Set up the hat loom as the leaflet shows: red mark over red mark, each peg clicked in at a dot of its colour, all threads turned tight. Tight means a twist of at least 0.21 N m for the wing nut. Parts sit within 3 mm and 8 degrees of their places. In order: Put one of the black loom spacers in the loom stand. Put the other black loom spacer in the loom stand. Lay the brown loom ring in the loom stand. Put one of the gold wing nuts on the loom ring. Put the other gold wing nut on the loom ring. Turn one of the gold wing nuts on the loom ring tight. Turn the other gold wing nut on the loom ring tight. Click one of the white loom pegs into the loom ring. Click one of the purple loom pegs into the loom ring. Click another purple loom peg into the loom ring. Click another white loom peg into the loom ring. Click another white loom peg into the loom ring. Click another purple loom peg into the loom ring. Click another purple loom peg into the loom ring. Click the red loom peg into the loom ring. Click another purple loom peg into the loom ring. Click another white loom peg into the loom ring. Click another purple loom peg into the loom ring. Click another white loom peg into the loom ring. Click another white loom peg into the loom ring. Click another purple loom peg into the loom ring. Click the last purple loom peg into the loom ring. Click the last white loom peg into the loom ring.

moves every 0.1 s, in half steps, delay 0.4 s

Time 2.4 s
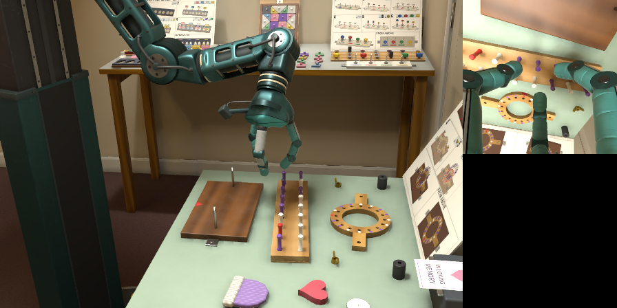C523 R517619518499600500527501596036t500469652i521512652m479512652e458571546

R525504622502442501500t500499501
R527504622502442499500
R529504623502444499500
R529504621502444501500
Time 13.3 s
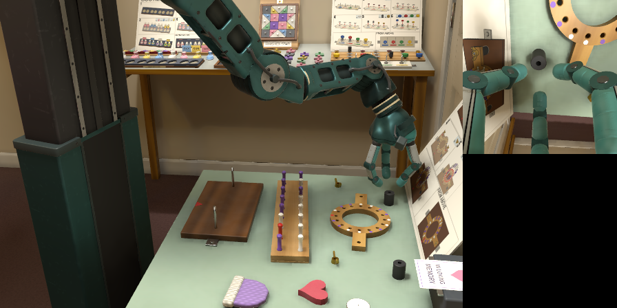C523 R581635517500600500422500562036t500474652i523513652m477513652e510567496

R499500498500506500500
hold
hold
hold
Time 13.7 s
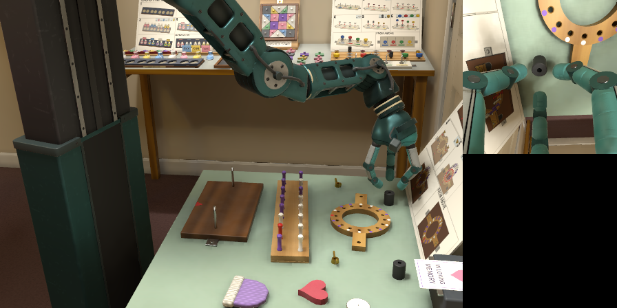C523 R581636514500600500431500572036t500474652i523513652m477513652e512565496

R500512500
R500524500
R500532500
R500536500
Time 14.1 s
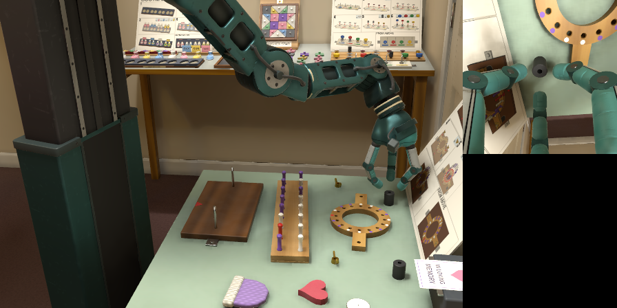C523 R581636514500600500432500573036t500474652i523513652m477513652e512565496

R500528500
R500516500
hold
hold
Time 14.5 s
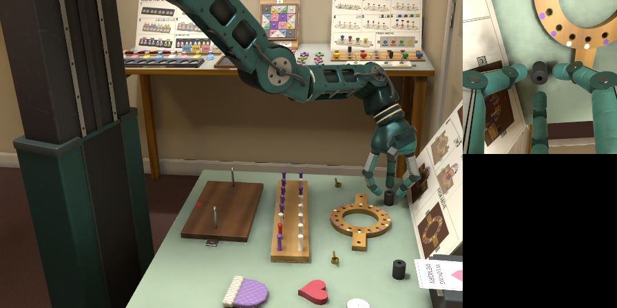C523 R581643514500600500432500573036t500474652i523513652m477513652e514564497

hold
hold
Rt500505500i496498500m504498500
hold
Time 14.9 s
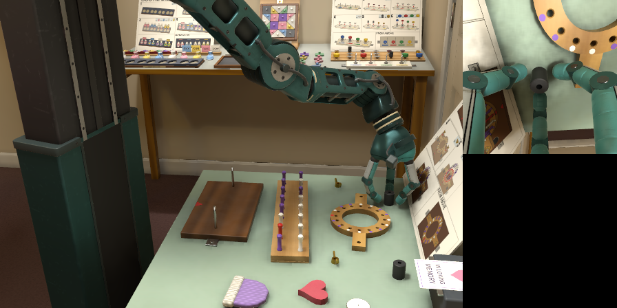C523 R581644514500600500432500573036t500474652i523513652m477513652e515563498

Rt500505500i496498500m504498500
Rt500505500i496498500m504498500
Rt500504500i496498500m504498500
Rt500505500i496498500m504498500
Rt500505500i496498500m504498500
